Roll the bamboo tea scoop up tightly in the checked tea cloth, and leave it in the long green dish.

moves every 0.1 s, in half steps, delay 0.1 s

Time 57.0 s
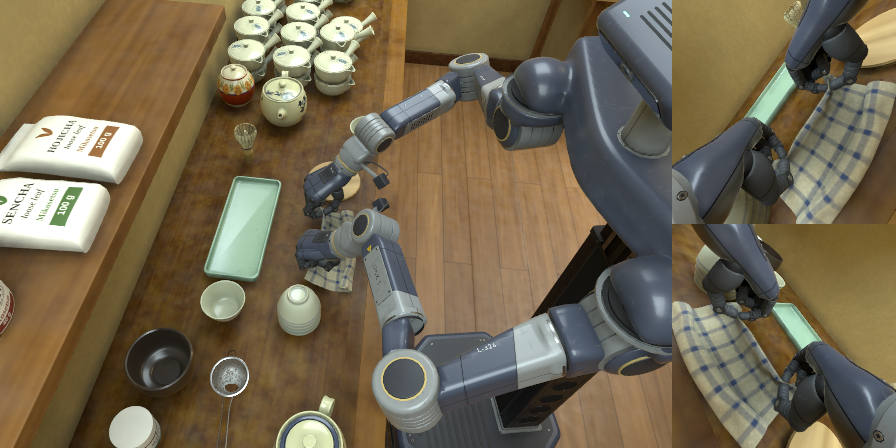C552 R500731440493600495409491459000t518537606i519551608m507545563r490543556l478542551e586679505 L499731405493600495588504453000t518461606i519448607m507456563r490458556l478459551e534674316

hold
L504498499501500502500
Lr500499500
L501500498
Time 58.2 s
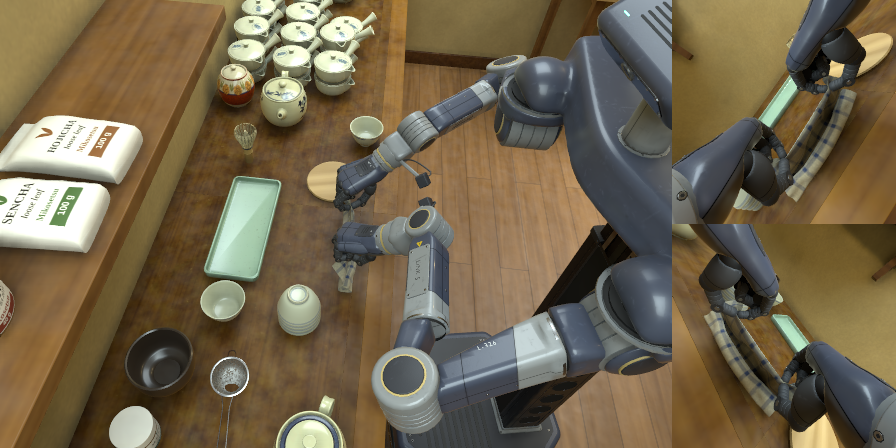C552 R517724439476597496412477459000t518537606i519551608m507545563r490543556l478542551e609679505 L517723405476597497586519453000t518461606i519448607m507455563r490457556l478458551e534672316

R541522497500500508500e513426519 L545526498498500509500
R541526497500498508500e499426519 L543528497500500508500
R539530498500500508500e493446512 L538532496500500508500
R536532496500500508500e494468508 L536536496500500508500
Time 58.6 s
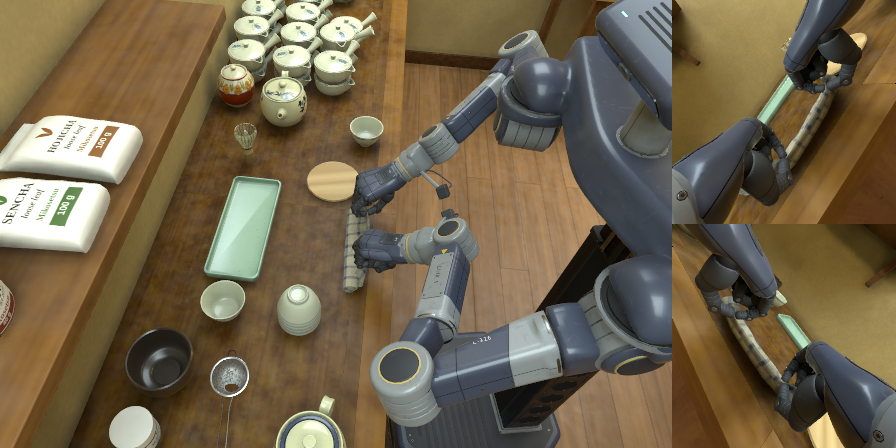C552 R526730439470595496413471459000t518537606i519551608m507545563r490543556l478542551e615666507 L526729404470595496584525453000t518461606i519448607m507455563r490457556l478458551e535677320

R526524497500500508500t501508496i502493495m500500501e493484504 L527528499500500508500t501492496i502507496m500500501r500500501
R512510497t500502498i500501498m500500502r500499502l500500502e493492504 L512512499t500499498i500499498m499501505r500501502l500501501
Rt500494502i499511500m500499506r500498505l501498504e495496504 Lt500507501i498491500m499499507r500501505l500501504
Rt500492501i499513500m500499506r500498509l501497507 Lt499510501i497488501m499501510r500502505l501502505
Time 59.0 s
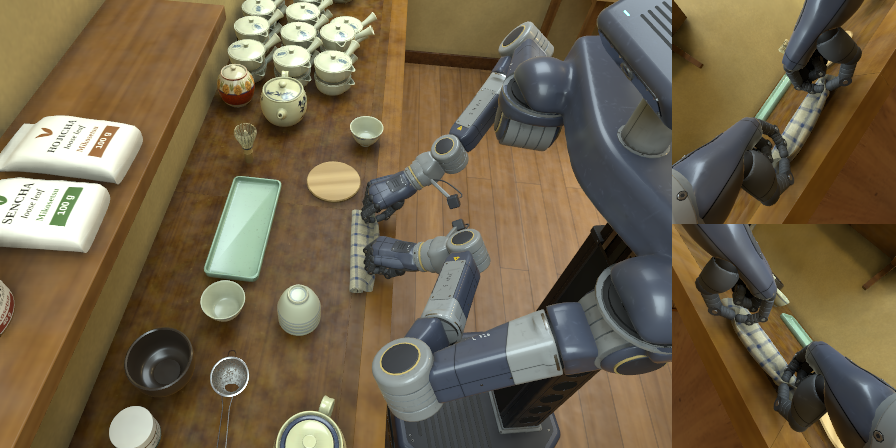C552 R530734439466594496415467460000t518537605i519552607m507545564r490542557l478542552e614662508 L530734404465594496583529453000t518461606i521447607m506456566r490458557l478459552e536681324

Rt500491502i498513501l501498506 L501500498t500511501i497488501r500501504
Rt500495500i499506501m499500506 Lt500506500i499494500m500500502
R502498499t500499500r500500502l500500502 Lt500502500m500500501r500500502l500500502
Rm500500504 Lr500500502
